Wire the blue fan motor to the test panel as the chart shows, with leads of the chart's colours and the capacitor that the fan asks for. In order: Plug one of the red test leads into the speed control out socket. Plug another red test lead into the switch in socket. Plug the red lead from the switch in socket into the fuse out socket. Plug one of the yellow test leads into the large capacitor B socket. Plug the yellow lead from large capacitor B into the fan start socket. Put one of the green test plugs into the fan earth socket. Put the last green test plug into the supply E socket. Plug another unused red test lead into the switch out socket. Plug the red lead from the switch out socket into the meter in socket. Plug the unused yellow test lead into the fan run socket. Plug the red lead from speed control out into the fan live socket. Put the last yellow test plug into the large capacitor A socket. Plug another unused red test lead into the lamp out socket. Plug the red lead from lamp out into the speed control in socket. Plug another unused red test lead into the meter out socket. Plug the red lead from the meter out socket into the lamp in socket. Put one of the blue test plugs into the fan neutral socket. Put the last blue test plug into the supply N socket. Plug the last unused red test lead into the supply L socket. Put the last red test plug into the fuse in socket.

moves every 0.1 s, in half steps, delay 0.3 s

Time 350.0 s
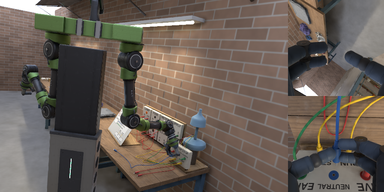C512 R580689620513599508437502578002t500491626i512511630m488510631e494615580 L305608650504566575429555456025t500521630i512480631m488480630e371616578

hold
hold
hold
hold
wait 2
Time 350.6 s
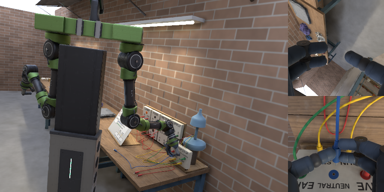C512 R580689620513599508437502578002t500491626i512511630m488510631e494615580 L305608650504566575429555456025t500521630i512480631m488480630e371616578

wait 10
R510498504
R520500507
R528500511502500498500
R528500511
R524498509
R520498509
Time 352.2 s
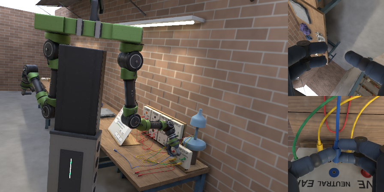C512 R583689622513599508437502578002t500491626i512511630m488510631e496615581 L305608650504566575429555456025t500521630i512480631m488480630e371616578

R514498505
R512500505
R512498505
R512498507
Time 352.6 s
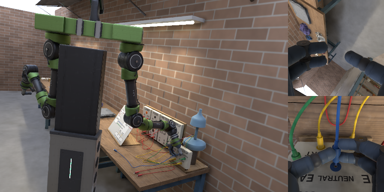C512 R586689623514599509437502578002t500491626i512511630m488510631e499614583 L305608650504566575429555456025t500521630i512480631m488480630e371616578

R516498509
R523498513t500515489i500486491m500484490
R529498517t500517487i500484489m500483488
R531496519t500519485i500482488m500481487
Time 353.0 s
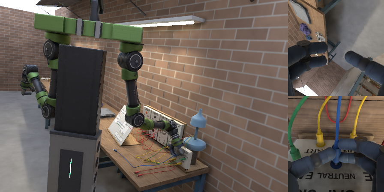C512 R588689624514599509437502578002t500491626i512511631m488510631e501613585 L305609650504566575429555456025t500521630i512480631m488480630e371616578

R529496517
hold
R521498513502500498500
hold
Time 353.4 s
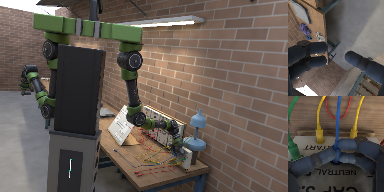C512 R590689625513599508437502578002t500492626i512511630m488510631e504612587 L304609650505566575429555456025t500521630i512480631m488480630e370616578

hold
R510498506t500518486
R502498500t500512491i500488492m500487491
R500498498t500499500i500500498m500500497
Rt500489503i500508500m500509499
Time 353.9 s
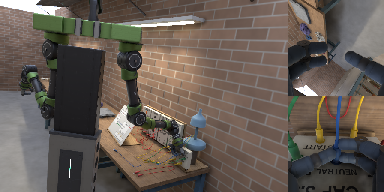C512 R590689625514599509437502578002t500491626i512511630m488510631e504612587 L304609649504566575429555456025t500521630i512480631m488480630e371616578

Rt500487504i500509501m500510500
Rt500487504i500509501m500509501
R492496494t500495502i500505501m500504501
R484490489t500499500i500501500
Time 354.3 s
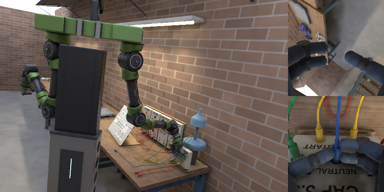C512 R590689626514599509437502578016t500483628i512517630m488517630e503613586 L305608650504566575429555456025t500521630i512480631m488480630e371616578

R477484485
R475478483m500499500
R482482489t500501500
R490490492
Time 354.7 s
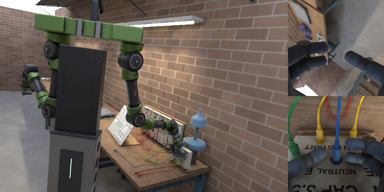C512 R588688624514599509437502578025t500478630i512521631m488521631e501613584 L305608650504566575429555456025t500521630i512480631m488480630e371616578

hold
hold
R494482496504500496500
R482466497508496490500
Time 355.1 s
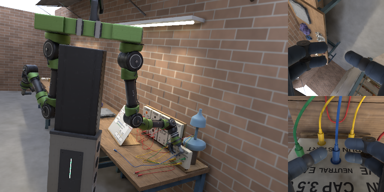C512 R586686623514599509437502578024t500479630i512521631m488520631e498614583 L305608650504566575429555456025t500521630i512480631m488480630e371616578

R448452504511486486500
R413452518511474486500
R379472535510460490500
R362494550504450496500
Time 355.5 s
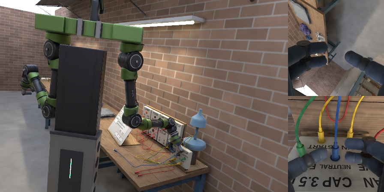C512 R584682623518598512435502576024t500479630i512521631m488520631e493615579 L305608650504566575429555456025t500521630i512480631m488480630e371616578

R352516556500442502500
R352528556496438504500
R350534550496434504500
R350536546496432504500
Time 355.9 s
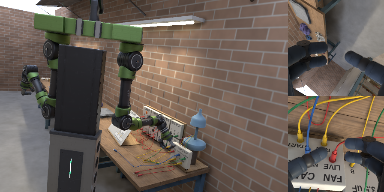C512 R563679631518596520419503558024t500479630i512521630m488520631e479616568 L305609650504566575429555456025t500521630i512480631m488480630e371616578

R348532548496430504500
R348526556498428504500
R351518564498428502500
R351516568500430502500
